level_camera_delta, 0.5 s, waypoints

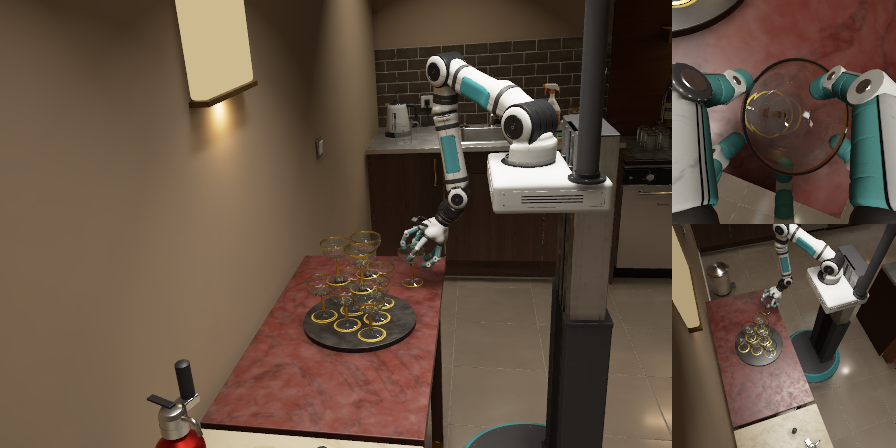R 206 846 1921, -57 81 12, 45 18 88, 89, tips 0 -54 146, 45 -15 146, 32 45 146, -28 39 146, -45 -15 146. Camera 954, -3 35 94, 100 8 0

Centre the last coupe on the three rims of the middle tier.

R493466498501502501474t500516498i484506496m489480496r510487497l516505497
